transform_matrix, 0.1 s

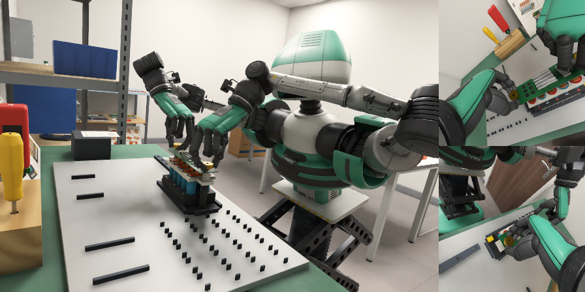R 513 -82 126, 0 -1 -100, -51 86 -1, 17, tips 14 30 124, 24 63 125, 6 62 125, -10 40 63, -21 39 57. L 510 82 127, -1 1 -100, -100 -4 1, 20, tips 15 -29 124, 23 -65 125, 6 -63 125, -10 -40 65, -21 -39 59. Base. Camera 821 587 313, -54 -81 -24, -84 52 13
right matrix: -0.858 -0.513 0.002 0.513 -0.513 0.858 -0.013 -0.082 0.005 -0.012 -1.000 0.126; gripper: 0.017; thumb: 0.014 0.030 0.124; index: 0.024 0.063 0.125; middle: 0.006 0.062 0.125; ring: -0.010 0.040 0.063; little: -0.021 0.039 0.057
left matrix: 0.041 -0.999 -0.005 0.510 -0.999 -0.041 0.008 0.082 -0.008 0.005 -1.000 0.127; gripper: 0.020; thumb: 0.015 -0.029 0.124; index: 0.023 -0.065 0.125; middle: 0.006 -0.063 0.125; ring: -0.010 -0.040 0.065; little: -0.021 -0.039 0.059
base: 0.000 0.000 0.000

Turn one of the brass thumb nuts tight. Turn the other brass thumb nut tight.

right matrix: -0.998 -0.059 0.002 0.512 -0.059 0.998 -0.008 -0.082 -0.002 -0.008 -1.000 0.127; gripper: 0.002; thumb: 0.016 0.042 0.121; index: 0.023 0.057 0.123; middle: 0.006 0.058 0.123; ring: -0.010 0.040 0.060; little: -0.020 0.040 0.055
left matrix: -0.425 -0.905 0.003 0.509 -0.905 0.425 0.002 0.082 -0.003 -0.002 -1.000 0.128; gripper: 0.004; thumb: 0.015 -0.038 0.122; index: 0.023 -0.059 0.123; middle: 0.006 -0.059 0.123; ring: -0.010 -0.040 0.063; little: -0.020 -0.039 0.056
